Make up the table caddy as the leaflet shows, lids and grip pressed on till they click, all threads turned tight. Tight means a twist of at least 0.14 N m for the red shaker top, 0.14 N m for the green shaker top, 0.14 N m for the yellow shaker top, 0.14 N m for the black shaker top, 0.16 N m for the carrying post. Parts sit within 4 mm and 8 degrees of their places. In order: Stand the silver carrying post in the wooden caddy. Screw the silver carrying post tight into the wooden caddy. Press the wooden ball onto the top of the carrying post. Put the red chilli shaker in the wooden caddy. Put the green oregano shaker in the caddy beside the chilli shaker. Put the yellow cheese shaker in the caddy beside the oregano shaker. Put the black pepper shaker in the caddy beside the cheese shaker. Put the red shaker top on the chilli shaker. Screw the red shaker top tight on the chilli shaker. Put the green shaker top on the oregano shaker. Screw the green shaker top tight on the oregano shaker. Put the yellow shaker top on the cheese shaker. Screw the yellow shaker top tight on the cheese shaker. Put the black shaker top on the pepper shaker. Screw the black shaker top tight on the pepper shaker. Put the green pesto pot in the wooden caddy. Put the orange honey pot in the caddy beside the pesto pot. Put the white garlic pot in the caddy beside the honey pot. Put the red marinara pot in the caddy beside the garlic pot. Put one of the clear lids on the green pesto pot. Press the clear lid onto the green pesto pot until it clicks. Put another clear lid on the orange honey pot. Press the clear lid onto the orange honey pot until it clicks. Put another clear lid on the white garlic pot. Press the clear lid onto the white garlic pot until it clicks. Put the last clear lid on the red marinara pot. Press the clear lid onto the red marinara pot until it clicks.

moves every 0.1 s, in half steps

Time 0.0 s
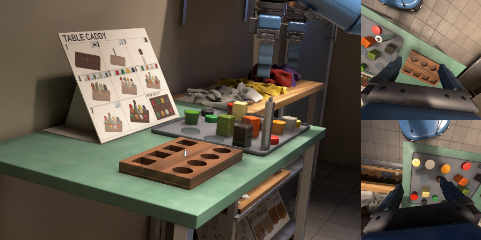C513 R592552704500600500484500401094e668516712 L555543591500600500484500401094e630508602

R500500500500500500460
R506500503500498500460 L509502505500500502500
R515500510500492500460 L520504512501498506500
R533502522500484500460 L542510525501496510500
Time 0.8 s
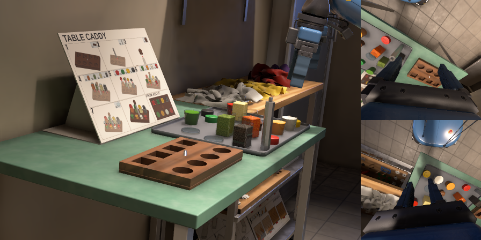C513 R611554716500600500516500401037e685517715 L578550604484599501489500401094e659517607

R603510545500452500500 L621526535501494510500
R597508534502456500500 L622528525501494504500
R584508523502462500500 L623528516502494500500
R563506516502472500500 L616526511502494498500
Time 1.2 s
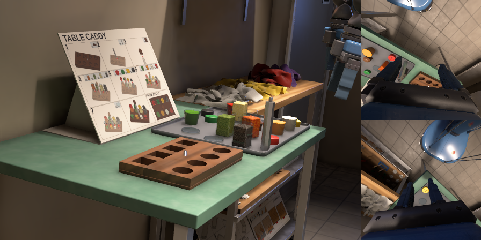C513 R631555723500600500546500411037e707515712 L606556609481598501494500400094e692515608

R540504511500482500500 L604524509499496496500
R521502505500490498500 L579518506499498496500
L551512506
L525506503500498498500
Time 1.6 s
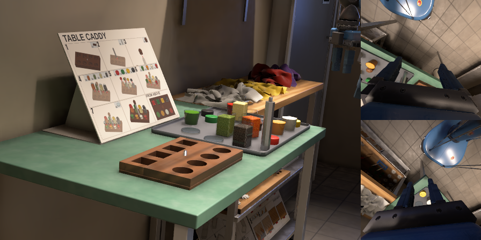C513 R635556724500600500552500414037e712514710 L622559610482598500496500400094e711508607

hold
L500502500
hold
hold
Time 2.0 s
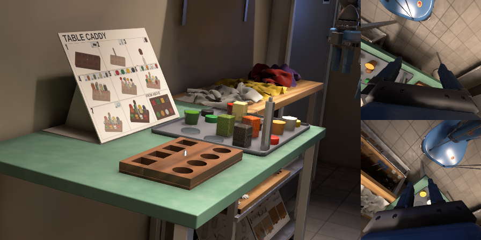C513 R635556724500600500552500414037e712514710 L622559610483598500497500400094e712507606

B501502500
L500498500 B503507499
B506515497
B509522495
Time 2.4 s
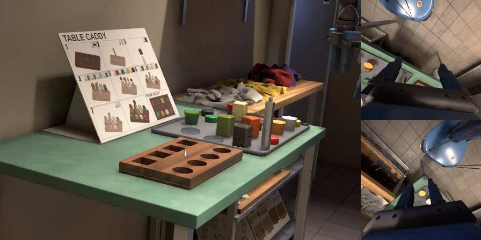C513 R634556722500600499551500414037e710514707 L620559608482598500496499400094e710507603

B512529494
B515536494
B518541493
B520546491
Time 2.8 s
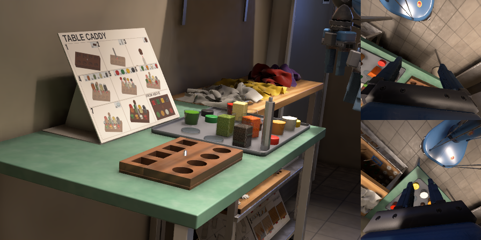C513 R625556706500600500549500413037e703514693 L608559593483598501494500400094e700507589

B522551490
B524555490
B525558489
B526560488
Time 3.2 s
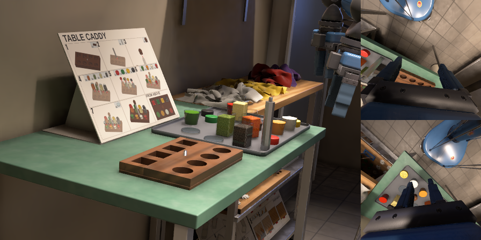C513 R612556686500600500546500411037e689514671 L592559573483598501490499400094e683507567

B527562488
B527563488
B527564488
B527563488
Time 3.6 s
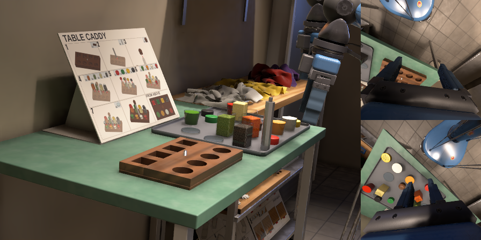C513 R598556666500600500543500410037e673514645 L574559554483598502487500401094e663507542

B527561488
L500500500 B525558489
B524556490
B522552490
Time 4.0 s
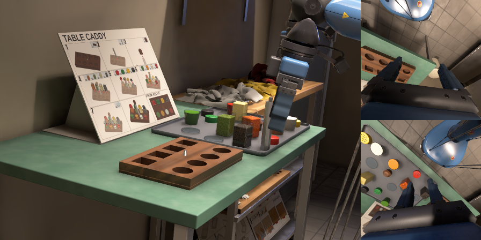C513 R581556642500600500540500408037e657514622 L552559531483598503483500401094e643507519

B520548490
B518542492
B516536493
B513530494
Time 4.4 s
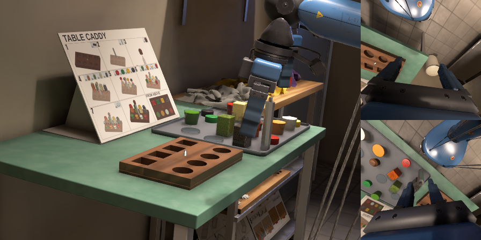C513 R570556628500600500538500407037e645514605 L539559518483599503481500402094e629507503

B510524495
B507517497
B504510498
hold
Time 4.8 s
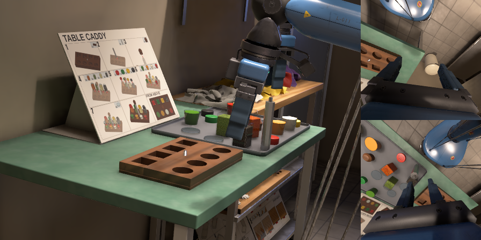C513 R566556624500600500537500407037e640514598 L534559514483599503480500402094e622507496

hold
hold
hold
hold
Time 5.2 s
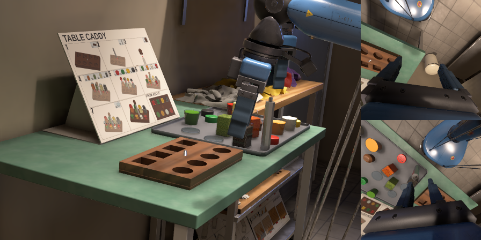C513 R567556625500600500537500407037e640514598 L535559515483598503480499402094e622507496

hold
R496508507
R497518518
R498522520
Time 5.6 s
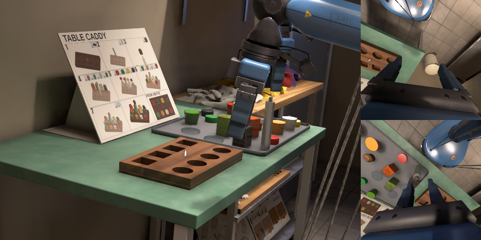C513 R566558626500600500537500407037e639514598 L534559514483598503480500402094e622507496

R498522515
R498514507
hold
hold
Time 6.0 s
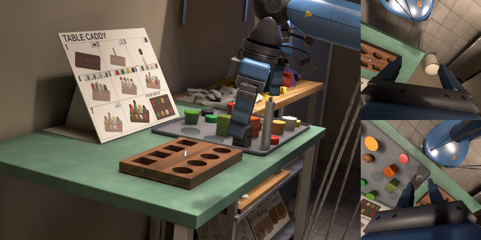C513 R565561628500600500537500407037e638514597 L534559514483598503480500402094e622507496

hold
hold
hold
R501500502
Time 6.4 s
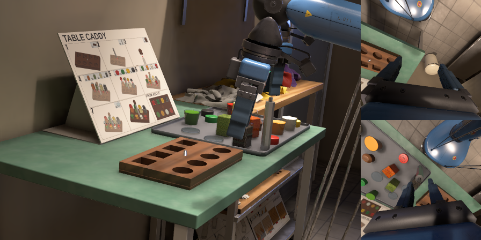C513 R565561628500600500537500407037e638514597 L534559514483598503480500402094e622507496

hold
R502504501
R508512506
R509528508
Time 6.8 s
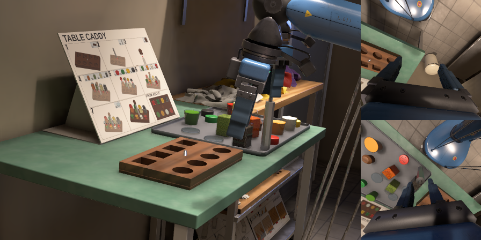C513 R566563629500600500537500407037e638514596 L534559514483598503480500402094e622507496

R504550505
R501566502
R501570502
R500558500
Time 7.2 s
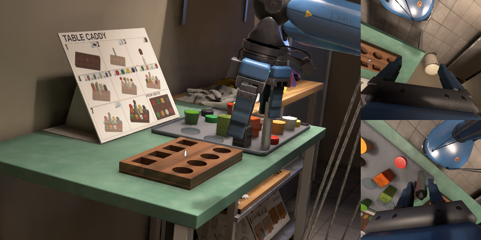C513 R567577629501600500537499407037e639514596 L534559514483598503480500402094e622507496

R500538500
R500520500
hold
hold
R500500500
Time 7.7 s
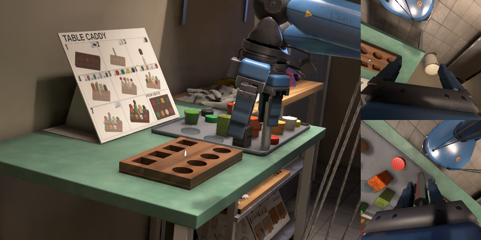C513 R567581629500600500537500407037e639514596 L534559514483598503480500402094e622507496

hold
R500500500501500502481
hold
hold
hold
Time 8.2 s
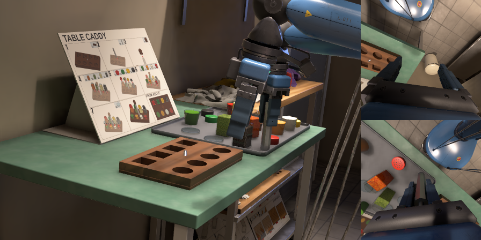C513 R567581629499600500537500407029e639514596 L534559514483598503480500402094e622507496

hold
hold
hold
R500500500500500500490
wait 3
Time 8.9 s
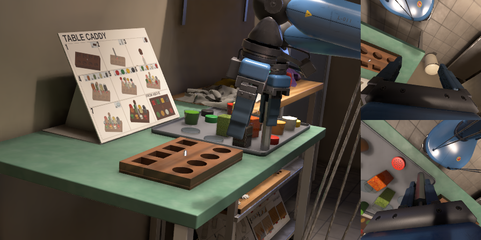C513 R567581629499600500537500407025e639514596 L534559514483598503480500402094e622507496

hold
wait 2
R500486500
R498470494500496500500
R489454476501480498500
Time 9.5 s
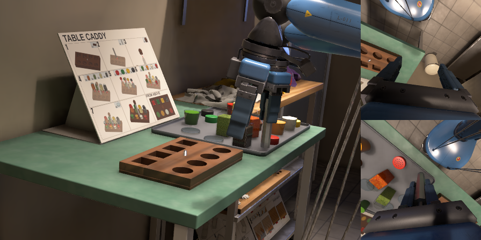C513 R567579629499600500537500407025e639514596 L534559514483598503480500402094e622507496

R478442456501462498500
R466446437501444498500
R456456425501432498500
R448464424501426498500
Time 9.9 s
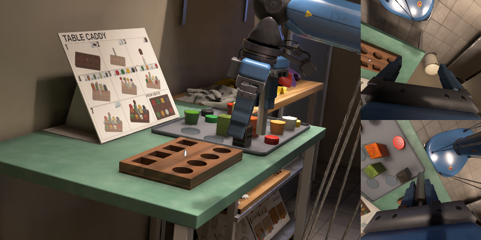C513 R560567616501600502571501429025e638515604 L534559514483598503480500402094e622507496

R442468428499424498500
R440476433499424498500
R435480438498422501500
R432486441498422501500
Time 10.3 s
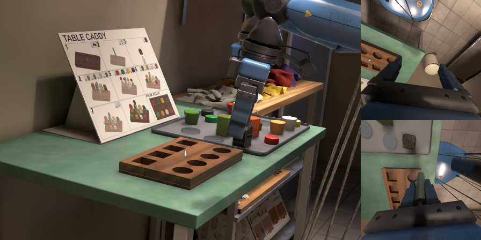C513 R546562601501600503598500481025e624517608 L534559514483598503480500402094e622507496

R429490446498424501500
R427496451498424501500
R424500456498424501500
R423502459498424499500
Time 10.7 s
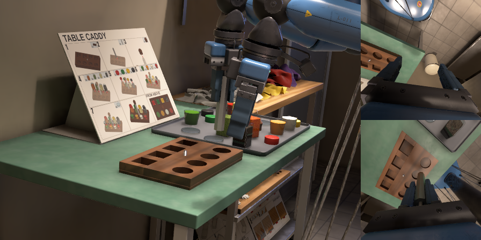C513 R530561590499600502592500539025e607517605 L534559514483598503480500402094e622507496

R422506463498424499500
R430516469498432501500
R442524476498446501500
R467526487498468501500
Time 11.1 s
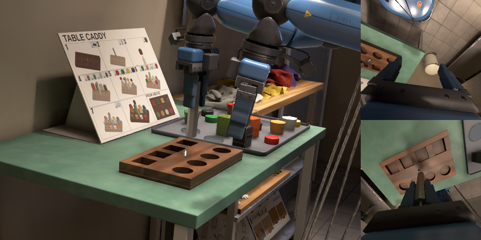C513 R515565583500600501561500579025e592514601 L534559514483598503480500402094e622507496

R488524495500488500500
R500516500
hold
hold
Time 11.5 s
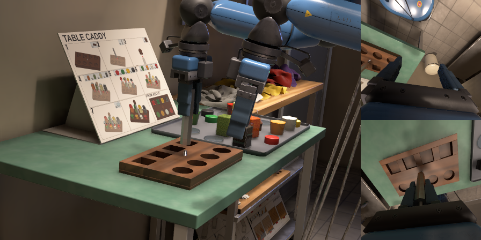C513 R513568582500600501557500582025e591514601 L534559514483598503480500402094e622507496

R500498500
hold
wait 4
R502498501
hold
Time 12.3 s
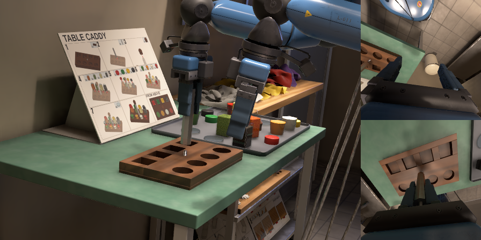C513 R513568582500600501557500582025e591514601 L534559514483598503480500402094e622507496

hold
hold
R502506506498498501500
R501514510498498499500
R502522506
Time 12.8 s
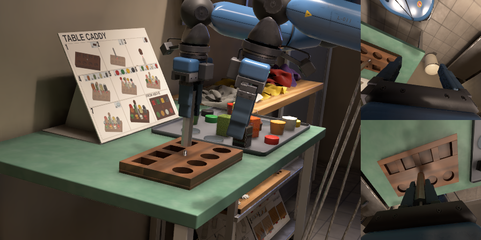C513 R514570583500600500557500582025e591514601 L534559514483598503480500402094e622507496

R501526502
R500522500
R500514500
hold
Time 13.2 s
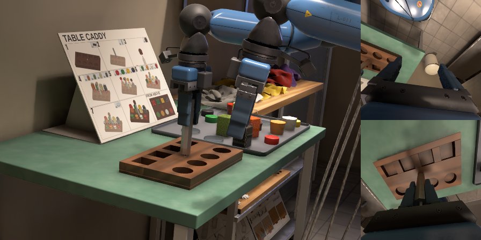C513 R513575584501600500557500582025e591514601 L534559514483598503480500402094e622507496

hold
hold
R501502502500550500500
R502502501500598500500
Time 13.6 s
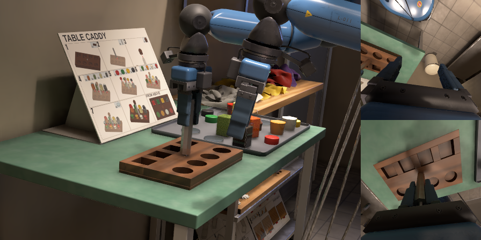C513 R513575584501600499561500579025e591514601 L534559514483598503480500402094e622507496

R502502501500614500500
R502502501500616500500
R502502501500616500500
R502502501500616500500
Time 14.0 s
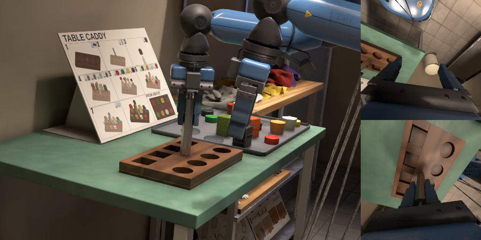C513 R513575584500600499600500506025e592514602 L534559514483598503480500402094e622507496

R502502501500616500500
R504502501500616500500
R504502501500614500500
R504500501500614500500
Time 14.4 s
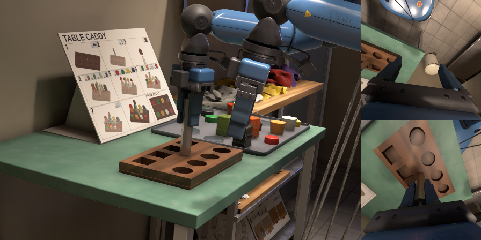C513 R513575584499600499559500419025e592514602 L534559514483598503480500402094e622507496

R504500501500616500500
R504500501500616500500
R504500501500614500500
R504500499500614500500
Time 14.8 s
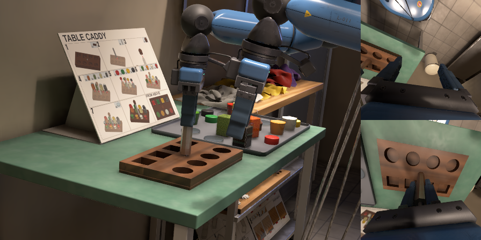C513 R513575584499600500486500401025e592514601 L534559514483598503480500402094e622507496

R504500499500614500500
R504500499500616500500
R504500499500616500500
R504500499500614500500
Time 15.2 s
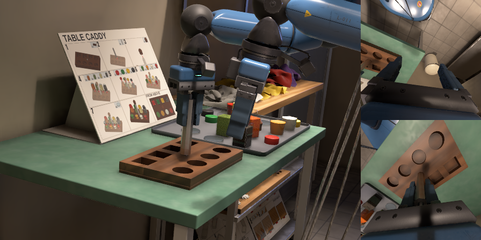C513 R513575584499600501409500458025e592514601 L534559514483598503480500402094e622507496

R504500499500614500500
R502498499500614500500
R502498499500616500500
R502498499500616500500
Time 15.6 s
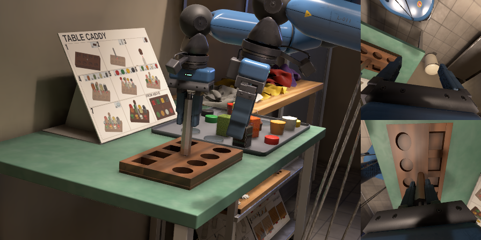C513 R513575584500600501405500532025e591514601 L534559514483598503480500402094e622507496

R502498499500614500500
R502500499500606500510
R502500499500566500509
R502500499500524500500
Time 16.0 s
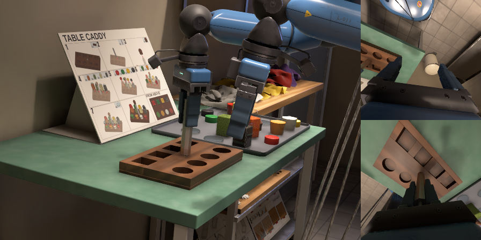C513 R513575584501600500460500592025e591514601 L534559514483598503480500402094e622507496

hold
R500498500500492500500
R498498499500452500500
R498498499500410500500
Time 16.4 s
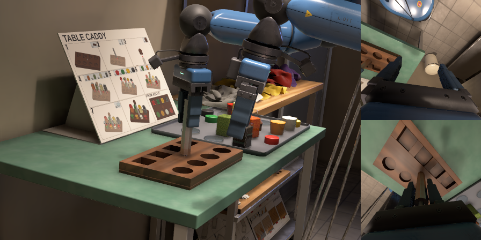C513 R514575584501600501448500585034e591514601 L534559514483598503480500402094e622507496

R500498500500392500500
R502498499500390500500
R502498499500390500500
R502500499500390500500
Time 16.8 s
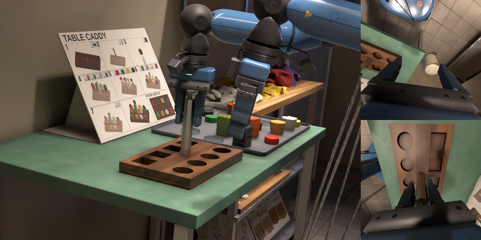C513 R514575583500600501402500519034e591514601 L534559514483598503480500402094e622507496

R502500499500388500500
R500500500500388500500
R501500502500390500500
R501500502500390500500
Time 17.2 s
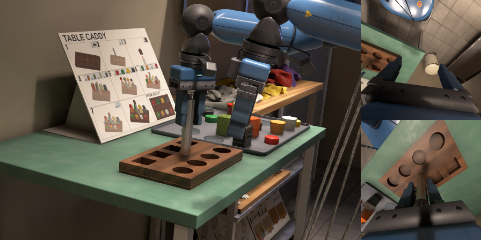C513 R514575583499600501421500438034e592514601 L534559514483598503480500402094e622507496

R502500501500390500500
R502500501500390500500
R500500500500390500500
R500498500500390500500
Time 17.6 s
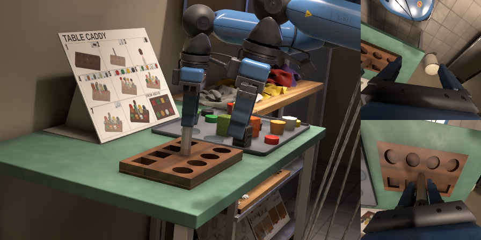C513 R514575584499600500494500400034e593515602 L534559514483598503480500402094e622507496

R500498500500390500500
R501500502500390500500
R499500502502390499500
R498500501502390499500
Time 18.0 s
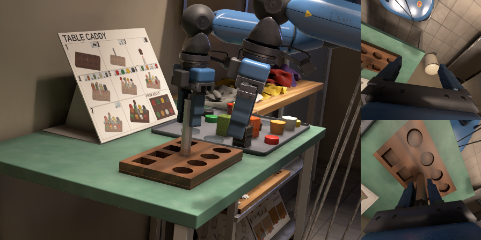C513 R514575584499600499570500429034e592514602 L534559514483598503480500402094e622507496

R500500500500388500500
R500500500500388500500
R500500500500390500500
R500498500500390500500
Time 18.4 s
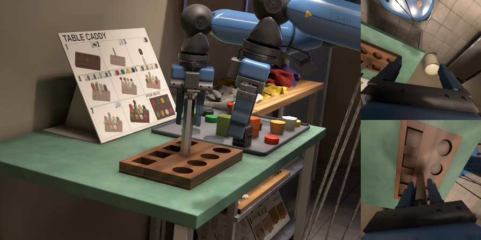C513 R514575584500600499600500506034e592514602 L534559514483598503480500402094e622507496

R498498501500390500500
R498500499500398500485
R500500500500436500500
hold
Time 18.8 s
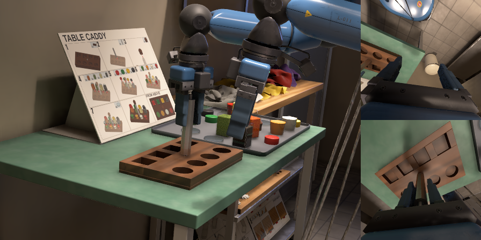C513 R514575584501600499574500567034e591514601 L534559514483598503480500402094e622507496

hold
hold
hold
hold
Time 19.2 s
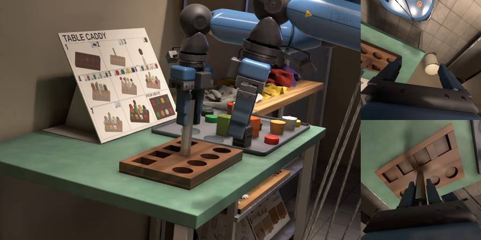C513 R514575584501600499572500569025e591514601 L534559514483598503480500402094e622507496

hold
hold
R500500500500500500500
hold
R500500500500500500490
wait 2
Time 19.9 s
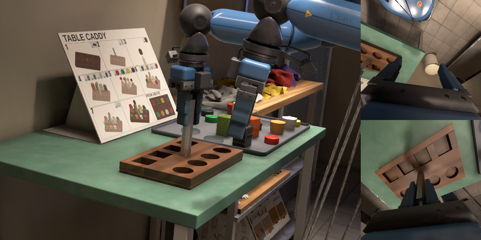C513 R514575584501600499572500569025e591514601 L534559514483598503480500402094e622507496

hold
hold
hold
R500500500500546500500
R502500499500594500500
